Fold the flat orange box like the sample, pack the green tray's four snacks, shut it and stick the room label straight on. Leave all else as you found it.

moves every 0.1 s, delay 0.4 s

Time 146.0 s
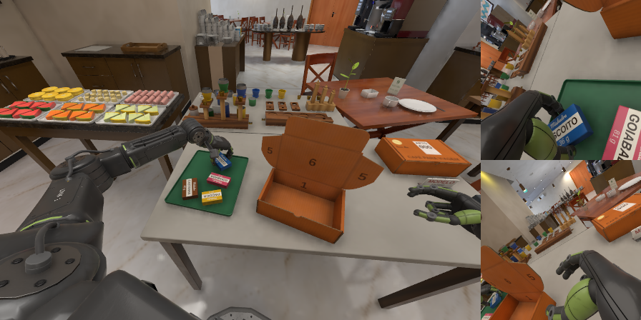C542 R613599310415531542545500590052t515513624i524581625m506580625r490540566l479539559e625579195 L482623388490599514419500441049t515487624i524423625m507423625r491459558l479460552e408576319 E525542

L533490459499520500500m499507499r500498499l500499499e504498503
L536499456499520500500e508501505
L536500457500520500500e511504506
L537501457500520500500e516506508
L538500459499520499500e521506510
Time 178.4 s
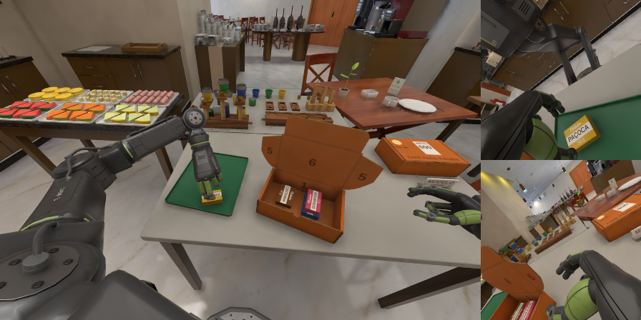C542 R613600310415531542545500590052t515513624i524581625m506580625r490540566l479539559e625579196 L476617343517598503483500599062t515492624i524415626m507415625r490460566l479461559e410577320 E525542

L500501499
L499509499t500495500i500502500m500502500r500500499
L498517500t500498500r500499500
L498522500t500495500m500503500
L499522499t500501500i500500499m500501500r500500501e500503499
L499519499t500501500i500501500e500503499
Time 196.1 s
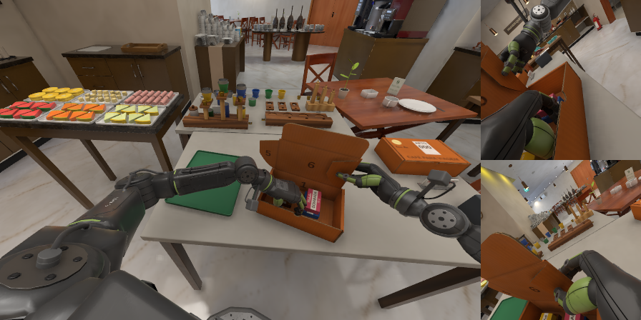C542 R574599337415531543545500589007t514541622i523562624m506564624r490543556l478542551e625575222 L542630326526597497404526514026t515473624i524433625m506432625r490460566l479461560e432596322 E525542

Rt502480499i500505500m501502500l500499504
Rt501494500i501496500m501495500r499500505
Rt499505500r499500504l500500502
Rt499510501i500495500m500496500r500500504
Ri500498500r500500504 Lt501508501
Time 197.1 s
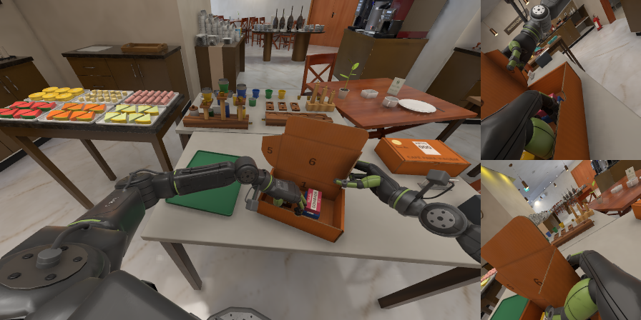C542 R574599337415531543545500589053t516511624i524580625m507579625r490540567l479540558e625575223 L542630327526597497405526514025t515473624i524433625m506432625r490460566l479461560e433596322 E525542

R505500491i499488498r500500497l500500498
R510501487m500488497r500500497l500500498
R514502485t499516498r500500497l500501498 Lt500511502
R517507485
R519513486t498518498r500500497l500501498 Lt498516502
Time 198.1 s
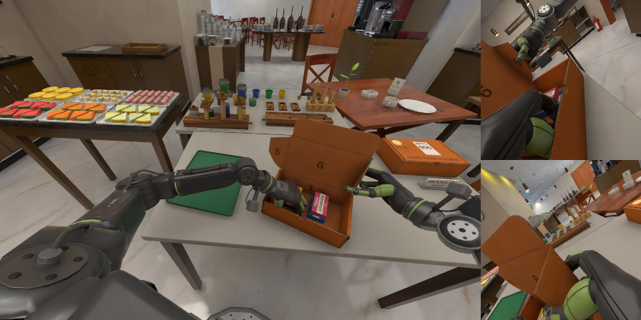C542 R582602330415530543545499589055t521510624i525580626m508580626r490540559l479541552e624583213 L543631326526596496405527514022t517469623i524433625m506432625r490460566l479461560e433596322 E525542

R511499493t498490502i501507501m500508502r500499509l501498509
Rt498483503 Lt496514502
Rt498485502 Lt496514502
Rt500495500i500503500l500500502 Lt495514502
hold
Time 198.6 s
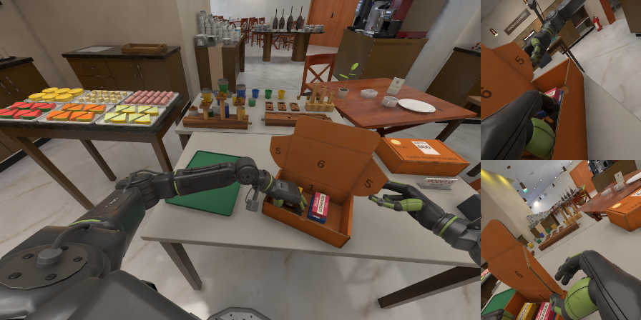C542 R595606322415531543545500589025t516529622i523569624m506569624r490541559l479541553e622586205 L542630326526596496405526514026t516474624i524433625m506432625r490460566l479461560e432596322 E525542

R499499500t500501500
Rt500501500
Lt494514501
hold
hold
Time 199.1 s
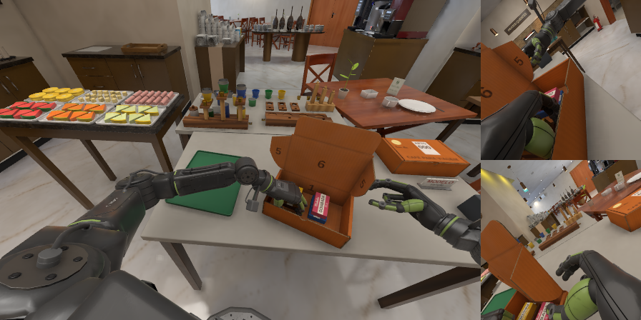C542 R595606322415531543545500589048t515515624i524578625m506578625r490540566l479539560e623586205 L543630326526596496405526514026t516473624i524433625m506432625r490460566l479461560e432596322 E525542

R500504509500503500500t500498500i500503500m500503500
R499507517500506500500
R493502513i500502500 Lt494514501
R487493505
R485489501
R485488502t500501500m500499500 Lt493515502
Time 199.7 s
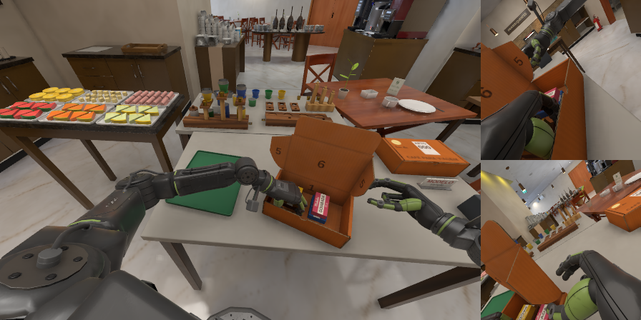C542 R595607326417531546548500588050t515514624i524580625m506580626r490540566l479539560e622587207 L543630326526596496405526514026t516473624i524433625m506432625r490460566l479461560e432596322 E525542

R485488504t500506499i500497500m500497499r500500499l500500499
R486489505t501512499i499494500m500494499r500500497l500500497
R489489506t502518497i499491499m500492498
R489489506t504520497i499489499m500492498r500500497
R489492506r500500497l501501498
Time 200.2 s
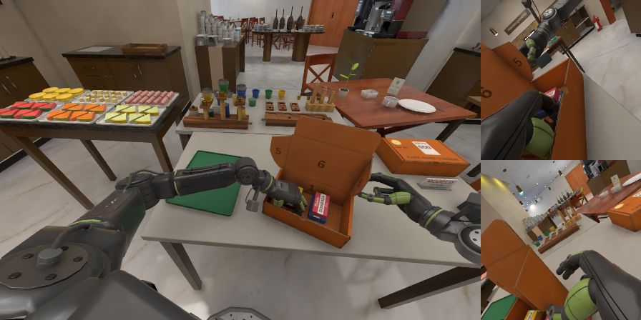C542 R588603328417531547549500587050t514515624i524580625m506579625r490540566l479539560e624582210 L543630326526596496405526514025t516473624i524433625m506432625r490460566l479461560e432596322 E525542

R488495505l501501498
R488497505r500500497l501501498 Lt497514501
R488497505r500500497l500500498
R488498505 Lt500513501
R487498504r500501497l500500498
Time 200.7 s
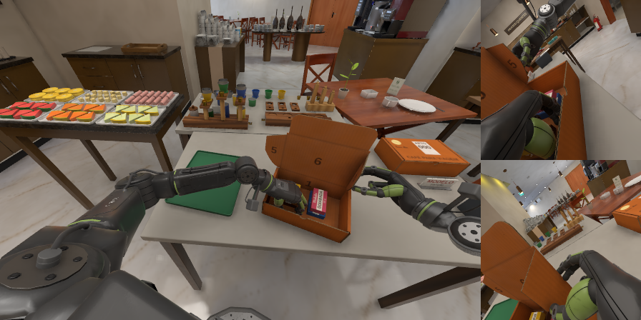C542 R585600331418531548550499586047t509518624i524581625m506578624r490540561l479540556e625577213 L542630326526596497405526514026t512474625i524433625m506432625r490460566l479461560e432596322 E525542

R487498503 Lt502512501
R488498502 Lt503512501
R488499501r499501499l500501499 Lt505511501
R488499500
R487499499 Lt506510502
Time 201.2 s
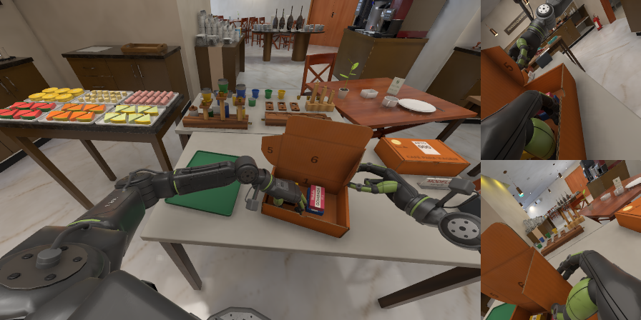C542 R583599333419531549551499586047t507519624i524581625m506579624r491541557l479540553e625574216 L542630327526597497404526514028t510475624i524433625m506432625r490460566l479461560e432596322 E525542

R487499498r500502499l500501499 Lt507509502
R488499498 Lt507508502
Lt507508502
Lt508507502
Lt508506502
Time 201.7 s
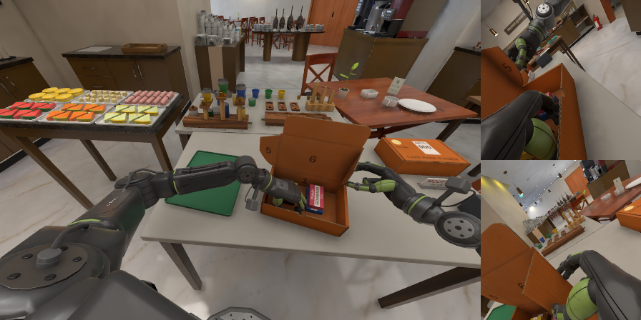C542 R582599334419531549551498586047t507519624i524581625m506580624r490542556l478542552e626573217 L542630327526597497404526514028t512476624i524433625m506432625r490460566l479461560e432596322 E525542

hold
Lt508506502
Lt508506502
Lt508505502
Lt508505502
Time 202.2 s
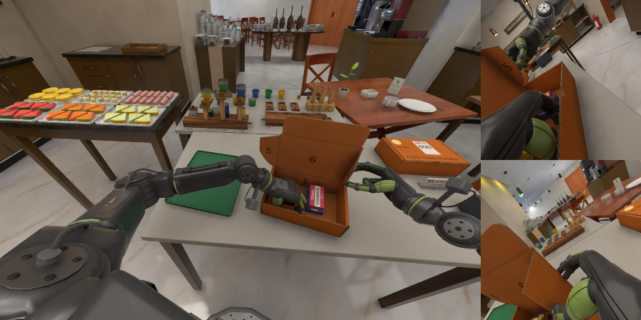C542 R582599333419531549551498586047t507519624i524581625m506580624r490543556l478542551e626572216 L542629327526597497404526514027t514475624i524433625m506432625r490460566l479461560e432595322 E525542

hold
hold
Lt509505501
hold
hold
Lt509504501
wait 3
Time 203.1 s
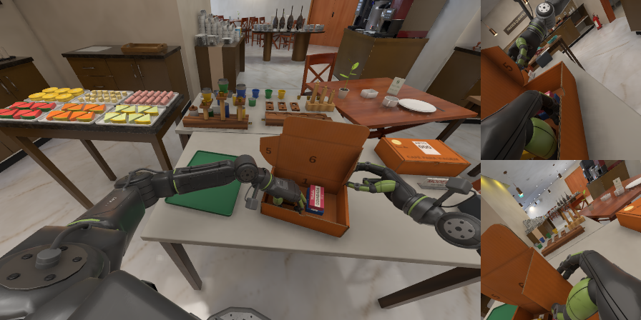C542 R582599333419531549551499586047t507519624i524581625m506580624r490543556l478542551e626572216 L542629327525597498404526514027t515474625i524433625m506432625r490460566l479461560e432595322 E525542

hold
hold
hold
hold
Lt509503501
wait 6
Lt508503501
hold
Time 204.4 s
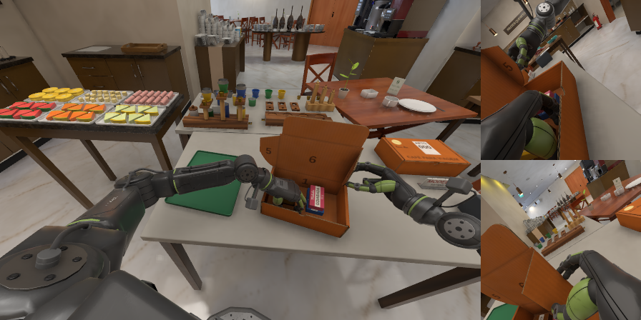C542 R582599333419531549551499586047t507519624i524581625m506580624r490543556l478542551e626572216 L542629327525597498404525514027t515474624i524433625m506432625r490460566l479461560e432595322 E525542

Rt509517497
Rt508512498i499490499m500492500r500499502l500499501
R489500499t508504500i499494500m500496501r500499504l501498505
R492500495t508498501i500496500m500498502r500497507 Lt508502501
R495500491t508497501r500498508l500499503
R499500488t508498500i500494499m500497501l500500502
R503500486t504506500i499499500m500498500l500499504 Lt507504501
R509506486t502514499i499497500m500496499r500500499l501499502
R513510488t501521496i499493499m500493498r500500497l501500498 Lt501507501
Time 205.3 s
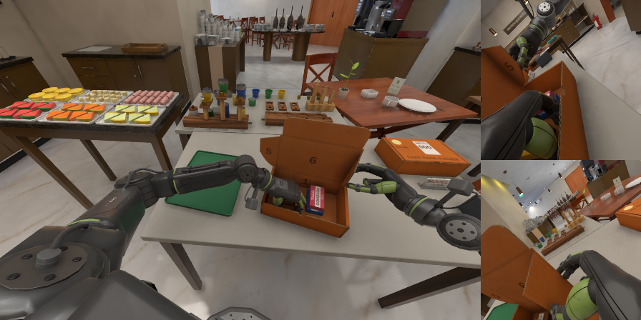C542 R582599331418531548551499586051t512516625i524582626m506581625r490540563l479540556e626574214 L542630327525597497404525514025t516472624i524433625m506432625r490460566l479461560e432595322 E525542

R515513492t501523495i500489499m500490498l501501497 Lt500508501
R518513493t500514497r500500497 Lt498508501
R528508485t499484503i501502501m501504502r500500502l500500502 Lt497509501
R535502476m501506502r500500502l500500502e498503475 Lt495509502
R525499481 Lt494509502
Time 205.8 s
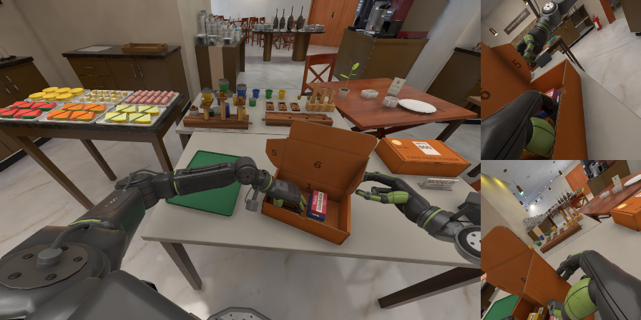C542 R588603325417531547550500587028t516532622i523575625m506574624r490540563l479540556e624582207 L542631326526597496404526514023t523471624i524433625m506432625r490460566l479461560e432596322 E525542

R509499492t500494500r500500502l500500502 Lt493509502
Lt491509502
Lt490509501
R498498500500500499500t500506500i500494500m500494500l500499501 L498504500t489510501
R494495491502496494500 L499486501t488510501
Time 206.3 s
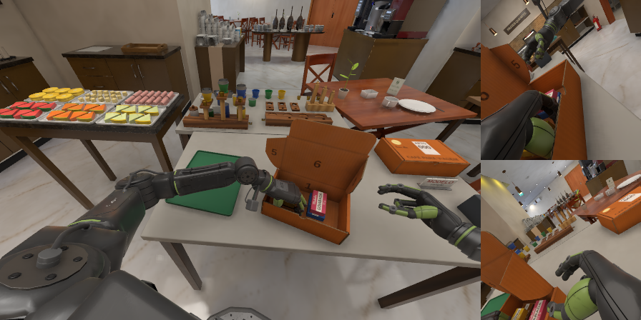C542 R600605318417531547549500587046t515517625i524577626m507578626r490540565l479540558e623585199 L542631326526597496404526514024t521472624i524433625m506432625r490460566l479461560e432596322 E525542

R489492482504491488500i500494500m500494500 L499466502t490517501i500493500m500493500
R486491477504489485500t500504500i500494500m500494500 L499459499t499514500i500487500m500487500
R485490475505489485500t500504500 L499465496t504506499
R485490475505489485500t500501500i500498500m500499500 L498471496t505501499
R485490476505489486500t500506499i499497499m500497499l500500499 L496473499499500500500t504498500
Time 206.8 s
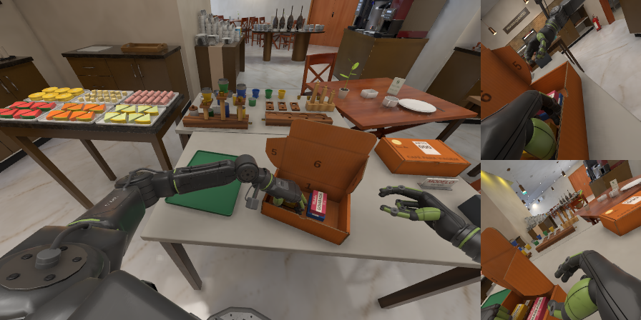C542 R598604313417537543544493590035t515522624i524571626m507572626r490540566l479539560e623583195 L542624326525597496404526514035t510482625i524432625m506431625r490460566l479461560e432593323 E525542

R485490477505489486500t500502500i500500499m500499500l501500500 L490476503494496498500
R485491477505489486500 L484479507489492496500
R483491477504489485500i500501500 L478485509487490495500
R481491479504489485500 L476489511486490495500
R477495485505489486500 L475492512485489495500
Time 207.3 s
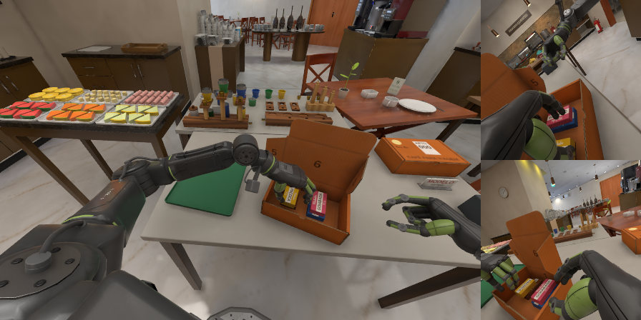C542 R590600300423555531521476595024t515527624i524566625m507567625r490540566l479539559e623576188 L540608326527596494404527511053t515487624i524420625m506420625r490460566l479461560e431588326 E525542

R474499492505489486500 L475493512485489495500
R472502501505488486500e502508515 L474494512485489495500e472495487
R472504509505488486500 L474494512485489495500
R473506513505489486500 L475494512485489495500
R474506513505490486500 L475494512485489495500
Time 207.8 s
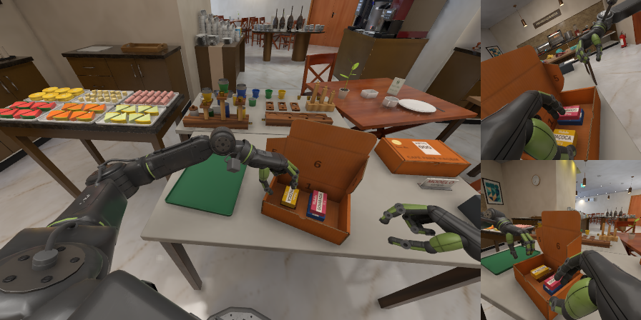C542 R580598291435573521493467594026t515526624i524567625m507567626r490540566l479539560e624571184 L529602331538589475408535484053t515487625i524420625m506420625r490460566l479461560e418587321 E525542

R475506514505490486500 L475494511485489495500
R475507515505489486500 L475494511485490495500
R477507517505489485500 L475494512485490495500
R479507518505490485500 L476495513486489495500
R481508520505490486500 L478496515486489495500
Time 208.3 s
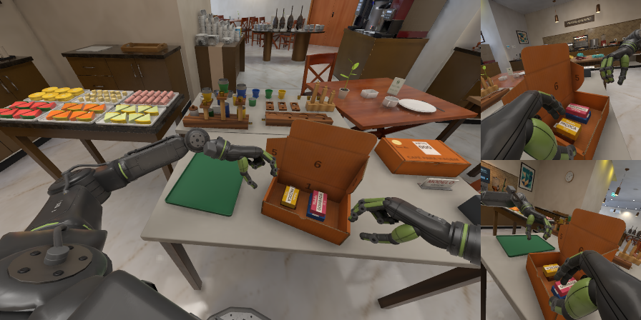C542 R567602298452586516465464587026t515526624i524567625m507567626r490540566l479539560e625580199 L516599338552576460417534456053t515487625i524420625m506420625r490460566l479461560e404584313 E525542

R484508521505489486500 L481497518485489495500
R486508522504490488500 L485499521485489495500
R488508523504493490500 L488501523485489495500
R490509523503496494500 L491502524485489495500
R491508521 L494502524486490495500
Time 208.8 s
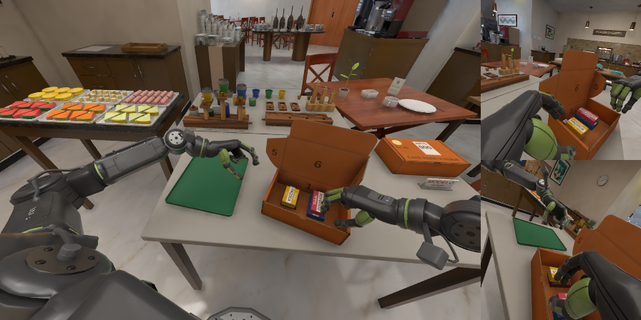C542 R558607309474595516439471574026t515526624i524567625m507567626r490540566l479539560e622586220 L505597346567558453431525432053t515487625i524420625m506420625r490460566l479461560e396582306 E525542

R495505513 L495503524486490496500e504502504
L496503524486490496500
L496502525490492497500
L497502522494495498500
L498501514
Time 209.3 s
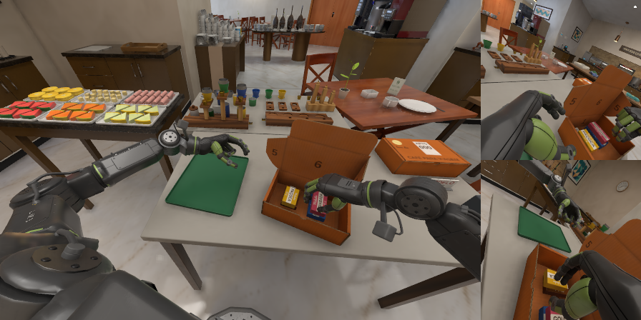C542 R553612320482597518431475568026t515526624i524567625m507567626r490540566l479539560e617589233 L501597359580538454447508415053t515487625i524420625m506420625r490460566l479461560e397583306 E525542

hold
L500498499500499500500
hold
hold
hold
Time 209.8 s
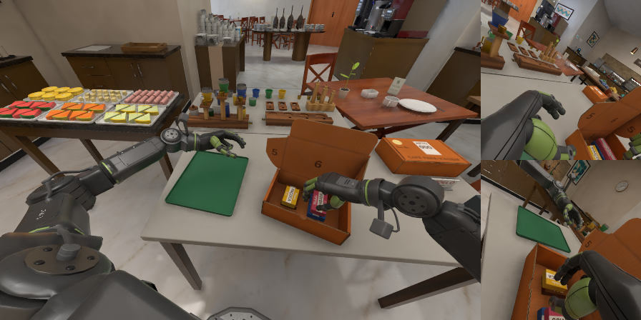C542 R553611320482597518431474568026t515526624i524567625m507567626r490540566l479539560e617588233 L500598369585531457455500411053t515487625i524420625m506420625r490460566l479461560e400585309 E525542

R500499499
L501499499
hold
L501499498
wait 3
R501515499
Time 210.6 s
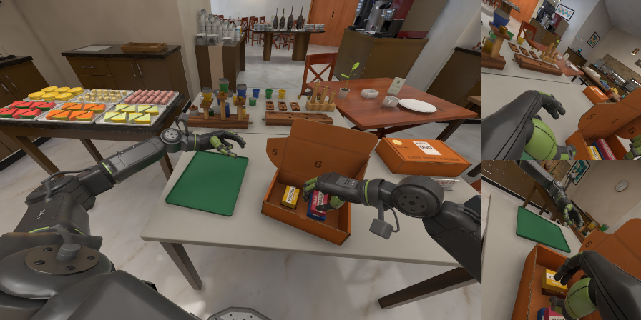C542 R553611320482597518431474568026t515526624i524567625m507567626r490540566l479539560e617588233 L500598369585531457455500411053t515487625i524420625m506420625r490460566l479461560e400585308 E525542

R502532499 L503499501
R502540498 L517502512
R502537499e496511493 L532506523
R502528499e497507496 L540508529
R502519499 L541507529501500500500
R501514498 L542506521
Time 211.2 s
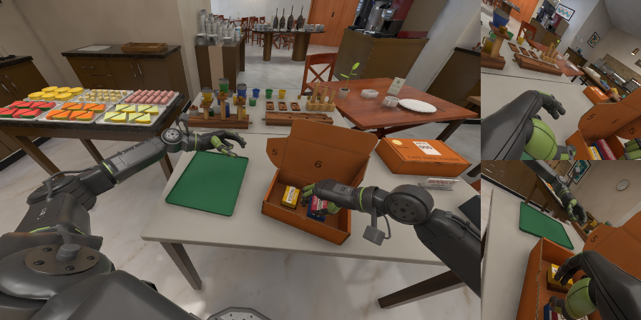C542 R554622320482597518431474568026t515526624i524567625m507567626r490540566l479539560e616593231 L503599371585531457455500411053t515487625i524420625m506420625r490460566l479461560e403587311 E525542

R500512498 L543506511
R499510498 L543504494e525502509
L539502480
R498508499499500500500t500497501 L516501475
L492501475
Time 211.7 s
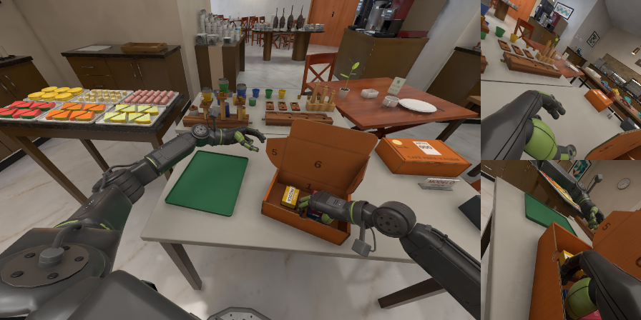C542 R554632320482596519431474568025t515528624i524567625m507567626r490540566l479539560e614596229 L525603383585531457454500411053t515487625i524420625m506420625r490460566l479461560e427592322 E525542

R498508499t499496501 L483503475
Rt499495501 L488504475
L495505476
L501504478
Rt498495502 L505499480t499508500
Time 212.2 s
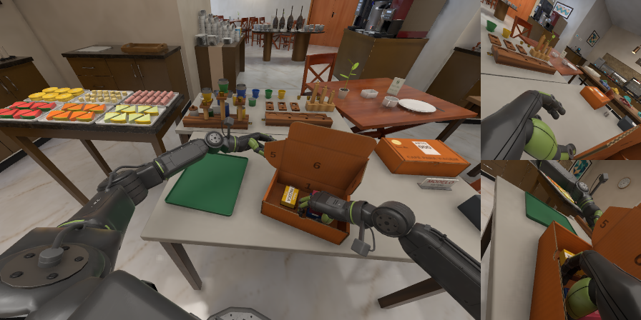C542 R554632320482597518431475568023t516529624i524567625m507567626r490540566l479539560e614596230 L531604372585531458455501411050t515485625i524420625m506420625r490460566l479461560e422593320 E525542

Rt498494502 L508492483t498510500m500501500
L510488486t499511500e497487506
L511488488t500504500m500499500
Rt497493501 L512488491t501494500i500503500m500502500r500500499
L512489492t502485499i500505500m500505499r500500497l501500498
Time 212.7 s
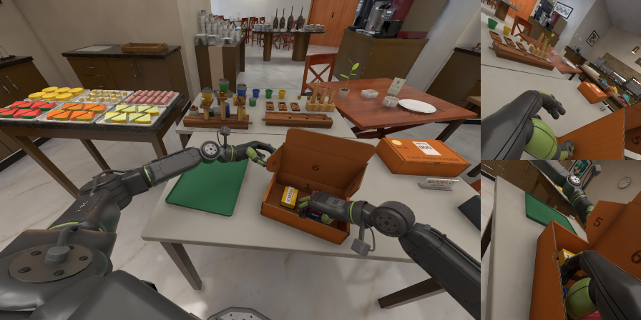C542 R554632320482597518431475568024t516528624i524567625m507567626r490540566l479539560e614596230 L531605362585531458455501411048t515483624i524420625m506420625r490460566l479461560e416591317 E525542

L511489494t503481498i499508500m500508499l501500497
Rt497492502 L511490496t503484498i499507500m500507499r500500497
L511493496t502485497i499508499m500507499r500500497l501500497
L510497496r500500497
Rt497492501 L510499496t502490498i500509499m500508499r500500497l501499498
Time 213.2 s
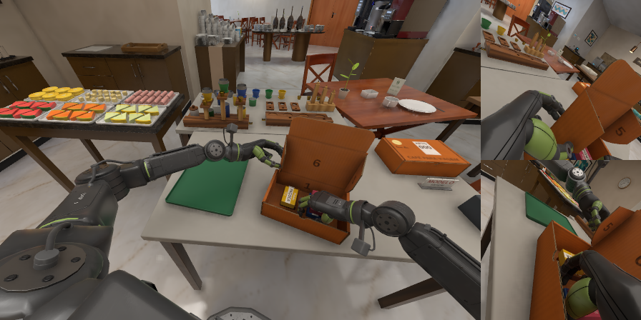C542 R554632320482597518431474568025t516528624i524567625m507567626r490540566l479539560e615596230 L536599357585531457455501411038t514476623i523424625m506424624r490460564l479461558e416585321 E525542

L509499497t502491498i500509499m500509499r500500497l500500498
L509498498t502491497i500509498m500509498l500500498
Rt497492501 L508498498t502490497i500508498m500508498r500499498l500500498
L507498497t503490497i500506499
Rt497491501 L506498498r499499498l500499499
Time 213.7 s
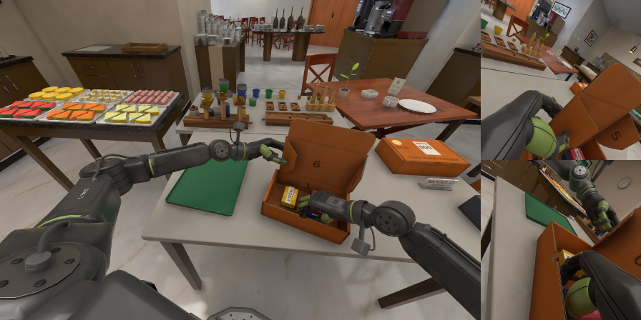C542 R554632320482597518432474568025t515527625i524567625m507567626r490540566l479539560e615596230 L541597355585531458455501411017t514464622i523433625m506432624r490460560l479461554e419583323 E525542

L505498498t503493498i500504499m500505499r499499499
L504498497i499505499m500505499l500499499
Rt497491501 L502498495t502495499m499506499r500499499l500499499
L502498494i499505499r500499499
Lt502493498r500499499l500499499
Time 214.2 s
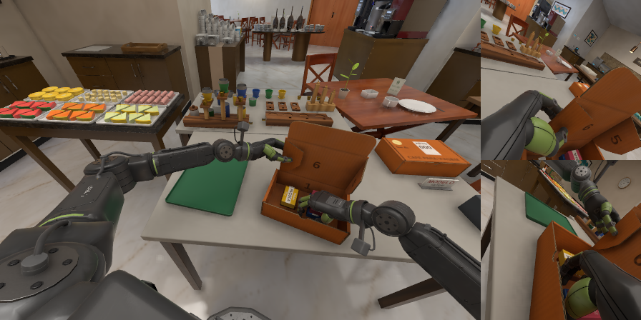C542 R554632320482597518432474568025t515527624i524567625m507567626r490540566l479539560e615596230 L543597355585531458455500411004t515457620i523439624m506437622r490459557l479460552e421582324 E525542

Lm500507498r500498499
Lt503492498
Li500505499
Lm500508498
Li500506499
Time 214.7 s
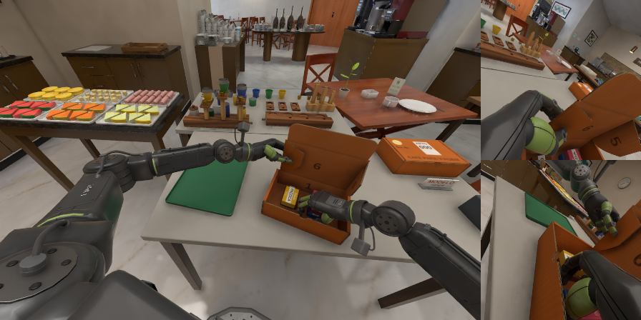C542 R554632320482597518432475568026t515526624i524567625m507567626r490540566l479539560e615596230 L543597354585531458455501411003t514457621i523440624m506438623r490457556l478458551e421582324 E525542

Lt504492497m500509497
Lt504491496i499506498
Li499506498m499509497
hold
hold
Rt498491501
Rt499491501
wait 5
Rt499492502
hold
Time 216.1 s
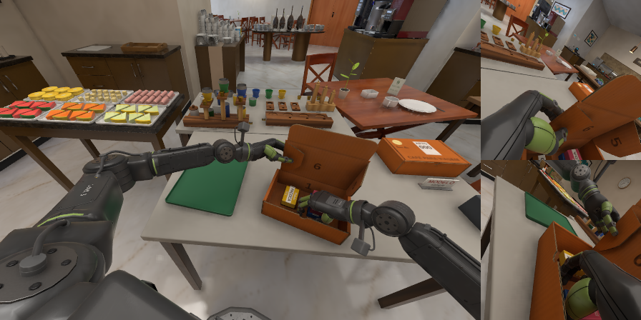C542 R554632320482597518431474568026t515527624i524567625m507567626r490540566l479539560e615596230 L543597354585531458455501410003t514458621i523441624m506439624r490457556l478458551e421582324 E525542

hold
hold
hold
hold
Lt504491497m500510496
hold
hold
Rt499491501
hold
hold
hold
hold
hold
Rt500492502
hold
Lt505490496
hold
hold
hold
Rt499492501
hold
Rt499491501
hold
hold
hold
hold
Rt499492501
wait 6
Rt500492501 Lt506491497m500510496
Lt504493498i499504499m500508497
Lt501498499i500501500m500503499
Lt500501500i500499500m499499500
Lt500503500i500497500m499497500
Lt500505500i500495500m500495500
Lt501523501i500482500m500483500r500502504l500501504
Lt502527502i500480500m501482500l500501503
Lt502527501i500482499m500484500r500502507l501502506
L500500500t502519500i501495500m500498501r500501504l500500503
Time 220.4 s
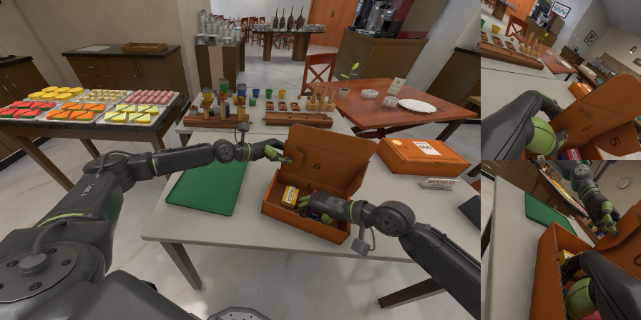C542 R554632320482597518431474568025t515527624i524567625m507567626r490540566l479539560e614596230 L544597354585531458455501411011t513461622i523437625m506434624r490457556l478458551e421582324 E525542

Lt501510500i501503501m500504501r500500504l500500503
Lt500496501i500506501m500506501r500500502l500500502
Rt500492502 Lt499490501r500500502
Lt499489501i500502500r500500502
Lt499497500m500502499r500501502l501501502
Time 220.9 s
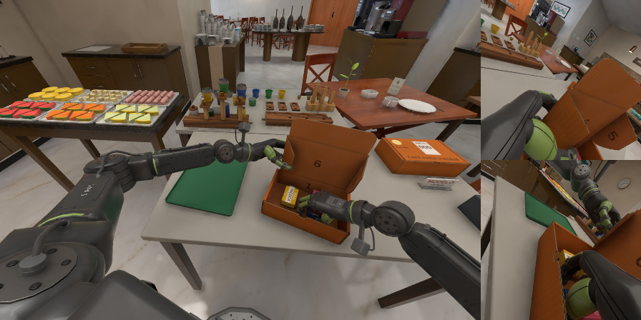C542 R554632321482597518431474568025t515527624i524567625m507567626r490540566l479539560e614596230 L544597353585531457455501411061t516495623i524418625m506419625r490459563l478460556e421582324 E525542

Lt500492499i500506499m500507498r500501500l501500500
Lt500484498i499510498m500510497r500500497l501500498
L499500500t500480497i499511498m500511497
Rt500491502 L494500500t500479498i499511499m500512498r500500497l501500497
R499509498 L489500499t499479497r500500497
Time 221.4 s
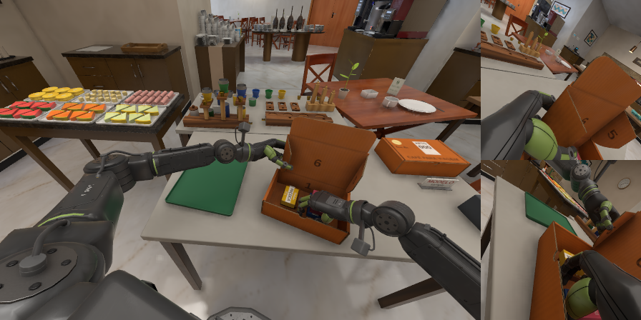C542 R554632321482597518431474568025t515527624i524567625m507567626r490540566l479539560e614596230 L544597354585531457455501411053t516490625i524422625m506422625r490460566l479461559e421582324 E525542

Rt499489502 L484500500r500500497l500500498
L480502500t498482497m499511497r500500497l500500498
Rt498485502 L477507503t498484498i499511498m499510497r500500497l500500498
Rt498483502 L477513506t498484498m499511497l500499498
Rt499481502 L479517510t498480498m499512497r500499498l500499498
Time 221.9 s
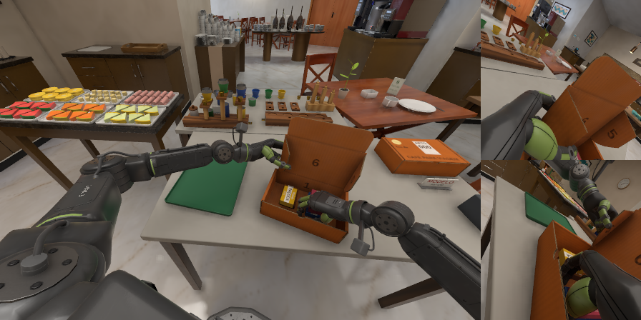C542 R553632321481597518432474568020t516532624i524567625m507567626r490540566l479539560e614596230 L541597354585531458456501410051t517488624i524422626m507422626r490460561l479460555e418582323 E525542

Rt498481502 L478518513t495477497i498512498m499513497
Rt498480502 L466514516t494474497r499499498l500499499
L454509518t493473497m499512497r499499499l500499499
Rt497481502 L466501512t500478497i498513498m499510497
Rt497481502 Lt503486498i499510499m500507499r500499499
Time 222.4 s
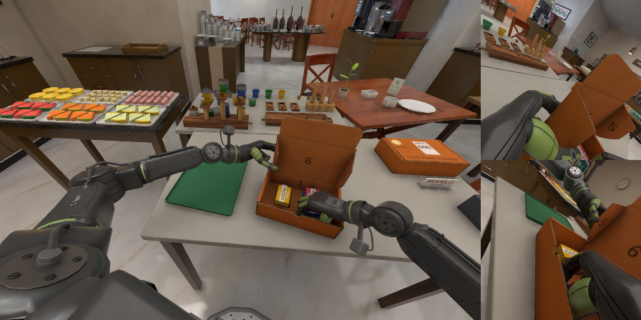C542 R553632321481596519432474568022t516530623i524567625m507567626r490540566l479539560e614596231 L532601357585530458455501411059t520494624i525421625m507421626r491459558l479459552e413588318 E525542

L500498500t503512502i501490502m500490502r500501507l501502506
Lt503517503
Lt502517502i501490501
Lt500505500
Rt497482502 Lt499498499r500500502l500500502
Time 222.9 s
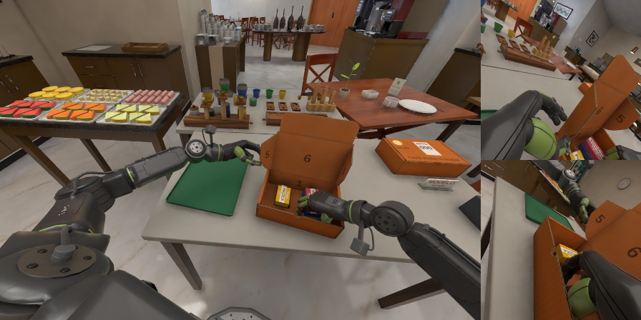C542 R554632321481597518431474568025t516527624i524567625m507567626r490540566l479539560e615596230 L520603362585531457455501411026t514473623i523433624m506433624r490458558l478459552e408590313 E525542

Lr500500502
Rt496482502 Lr500500502l500500502
Lt500499500
L501500500500499500500t500502500i500497500m500497500
L500502502500493501500e493489500
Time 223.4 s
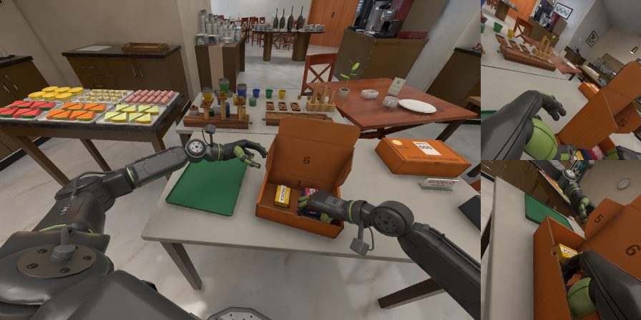C542 R553632321481597518432474568025t516527624i524567625m507567626r490540566l479539560e614596230 L520603362585531457455501411048t515485624i524423625m506423625r490459565l479461558e408590313 E525542

L500504503500487501500
L502503503500490500500
L504503503
Rt496481501 L504502502
L503500498
L506495493
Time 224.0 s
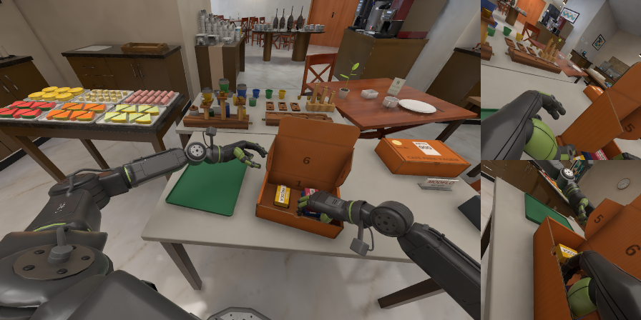C542 R553632321481596518432474568025t516528624i524567625m507567626r490540566l479539560e614596230 L520605363589531468466500406052t515486624i524420625m506420625r490459566l479461559e406585313 E525542

L509490489
L512487489
L512488491t500499500
L512488493t500494500i500503500m500503500
L512489494t501488499i499506499m500505499r500500497l500500497e505487508
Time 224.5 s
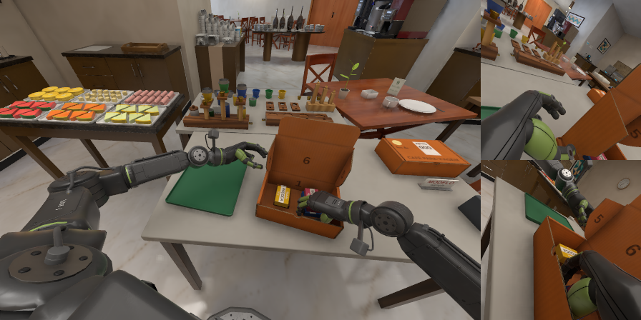C542 R553632321481597518432474568025t515527624i524567625m507567626r490540566l479539560e615596230 L522605363590531469467500406052t515486624i524420625m506420625r490459566l479461559e407583315 E525542

L513489495t501482497i499509499m500508498l501500497
L513491496i499508499m500508499r500500497
L511494497t501487497i500508499m500508499r500500497l501499498
Rt495481502 L510498497t501490498i500507499m500506499l501500498
L510499497t501493499i500506499m500506499r500500497l500500498
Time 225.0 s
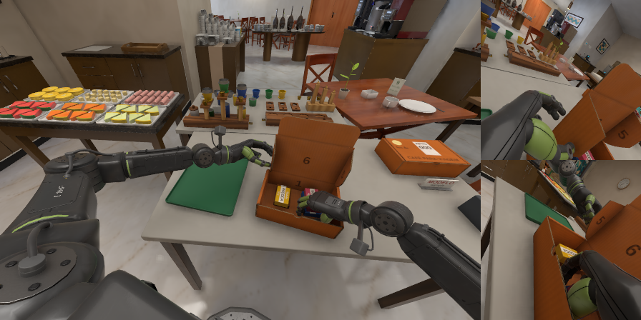C542 R553632321481597518432474568025t515527624i524567625m507567626r490540566l479539560e614596230 L528599359590531469467500406040t515479624i523424625m506423625r490459564l478461558e409576319 E525542

L509499498t501494499i499506499m500506499r500499497l500500498
L508499499t501494499i499506499l500500498
L508499499r500499497l500499498
Rt496482501 L507499499t501492498i500506499m500505499l500499498
L506499499m500506500r500499498
